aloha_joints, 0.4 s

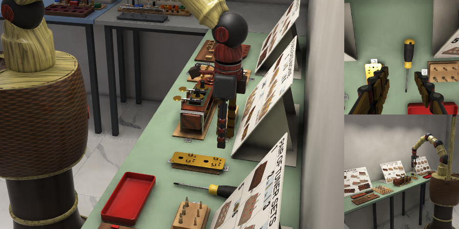R joints 44 39 18 68 0 55 -20, 549 -496 175, 0 1 -100, -42 -91 -1, 50. Torso joints 264. Camera 243 -1487 779, 15 87 -47, 98 -17 0
[0.767, 0.674, 0.319, 1.183, 0.006, 0.967, -0.342, 0.38, 0.264]

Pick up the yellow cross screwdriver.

[0.781, 0.831, 0.320, 1.068, 0.003, 0.905, -0.298, 0.38, 0.264]
